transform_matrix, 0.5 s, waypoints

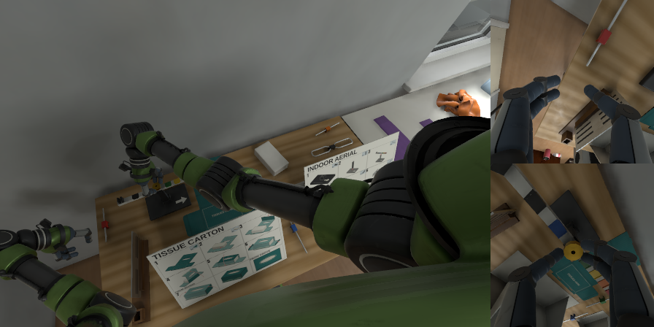R 546 165 936, 0 0 -100, 88 -48 0, 25, tips 0 -21 145, 12 21 146, -12 21 146. L 437 459 891, 0 0 -100, 38 -92 0, 36, tips 0 27 145, 12 -26 146, -12 -26 146. Base. Camera 97 -21 1708, 47 -18 -87, -36 -93 0
right matrix: 0.483 0.876 -0.001 0.546 0.876 -0.483 0.000 0.165 0.000 -0.001 -1.000 0.936; gripper: 0.025; thumb: 0.000 -0.021 0.145; index: 0.012 0.021 0.146; middle: -0.012 0.021 0.146
left matrix: 0.923 0.385 -0.004 0.437 0.385 -0.923 -0.003 0.459 -0.005 0.001 -1.000 0.891; gripper: 0.036; thumb: 0.000 0.027 0.145; index: 0.012 -0.026 0.146; middle: -0.012 -0.026 0.146
base: 0.000 0.000 0.000

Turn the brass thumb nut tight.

right matrix: 0.954 0.299 0.002 0.545 0.299 -0.954 0.001 0.165 0.002 0.000 -1.000 0.935; gripper: 0.005; thumb: 0.000 -0.008 0.140; index: 0.012 0.011 0.143; middle: -0.012 0.011 0.143
left matrix: 0.923 0.385 -0.004 0.437 0.385 -0.923 -0.003 0.458 -0.005 0.001 -1.000 0.891
